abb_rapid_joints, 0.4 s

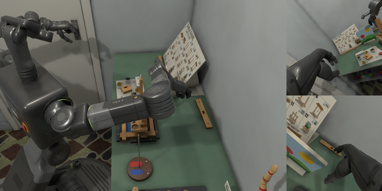R joints 116 42 -125 97 -116 70 -81, 569 -280 148, 2 0 -100, 80 -59 2, 96, tips 15 -11 123, 24 104 125, 6 104 125, -10 40 66, -21 39 60. L joints 81 107 -58 136 97 -40 11, 366 311 312, 38 -18 -91, -82 38 -42, 22, tips 15 -28 124, 24 -66 125, 6 -65 125, -10 -40 66, -21 -39 60. Torso joints 276. Base. Camera -154 -791 1021, 49 51 -71, 72 -69 0
T_ROB_R: MoveAbsJ [115.6,41.6,-124.7,97.3,-115.8,70.1,-80.7], vmax, fine, tool0;
T_ROB_R: g_MoveTo 96.0;
T_ROB_R: Set_thumb [14.8,-10.7,123.4];
T_ROB_R: Set_index [23.9,103.7,124.8];
T_ROB_R: Set_middle [6.4,103.8,124.9];
T_ROB_R: Set_ring [-9.6,40.1,65.6];
T_ROB_R: Set_little [-21.2,39.0,59.5];
T_ROB_L: MoveAbsJ [80.9,106.6,-58.3,136.4,97.0,-39.6,11.3], vmax, fine, tool0;
T_ROB_L: g_MoveTo 22.2;
T_ROB_L: Set_thumb [14.9,-28.2,124.4];
T_ROB_L: Set_index [23.8,-65.7,125.3];
T_ROB_L: Set_middle [5.9,-65.2,125.0];
T_ROB_L: Set_ring [-10.3,-40.4,66.0];
T_ROB_L: Set_little [-21.2,-38.9,59.8];
Set_torso [276.1];
Set_base [0.0,0.0,0.0];

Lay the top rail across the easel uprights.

T_ROB_R: MoveAbsJ [106.6,36.6,-125.3,75.0,-113.1,57.7,-92.4], vmax, fine, tool0;
T_ROB_R: Set_thumb [14.9,-10.8,123.4];
T_ROB_R: Set_index [23.8,104.3,124.7];
T_ROB_R: Set_middle [6.4,104.1,124.8];
T_ROB_R: Set_ring [-9.7,40.2,65.5];
T_ROB_R: Set_little [-21.4,39.4,59.1];
T_ROB_L: MoveAbsJ [81.1,106.5,-58.0,136.3,97.4,-39.9,11.2], vmax, fine, tool0;
T_ROB_L: g_MoveTo 22.8;
T_ROB_L: Set_thumb [15.0,-28.0,124.4];
T_ROB_L: Set_index [24.0,-65.7,125.7];
T_ROB_L: Set_middle [5.8,-65.2,125.0];
T_ROB_L: Set_ring [-10.4,-40.0,65.6];
T_ROB_L: Set_little [-21.6,-39.0,59.4];
Set_torso [274.5];
Set_base [-0.1,0.2,0.0];
